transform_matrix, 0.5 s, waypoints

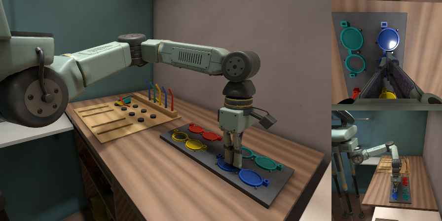R 613 -253 843, -1 -12 -99, -100 4 0, 0. Base. Camera 207 -403 1135, 64 67 -37, 73 -68 3
matrix: -0.042 -0.999 -0.008 0.613 -0.992 0.043 -0.121 -0.253 0.121 0.003 -0.993 0.843; gripper: 0.000
base: 0.000 0.000 0.000

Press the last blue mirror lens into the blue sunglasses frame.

matrix: -0.042 -0.999 -0.009 0.613 -0.988 0.043 -0.152 -0.256 0.152 0.003 -0.988 0.838; gripper: 0.001
